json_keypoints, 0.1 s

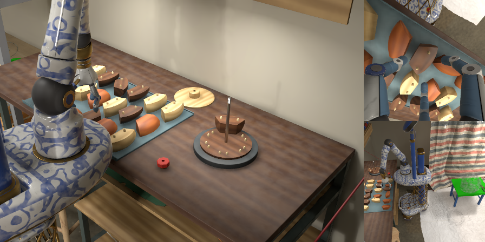R 320 216 97, 0 0 -100, 0 100 0, 79, tips 0 -48 147, 41 24 146, -41 24 147. Base. Camera -479 -956 918, 62 56 -54, 67 -74 1
{"arm": {"points": [321.0, 215.8, 217.4, 320.5, 166.8, 97.3, 320.5, 265.4, 97.5], "thumb": [0.0, -47.6, 146.7], "index": [40.8, 23.9, 146.4], "middle": [-40.7, 23.6, 146.6]}, "base": [0.0, 0.0, 0.000]}

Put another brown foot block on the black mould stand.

{"arm": {"points": [317.2, 219.1, 212.9, 316.1, 170.2, 92.6, 316.2, 269.3, 93.2], "thumb": [0.0, -47.3, 146.7], "index": [40.8, 24.0, 146.3], "middle": [-41.4, 23.5, 146.5]}, "base": [0.0, 0.1, 0.000]}
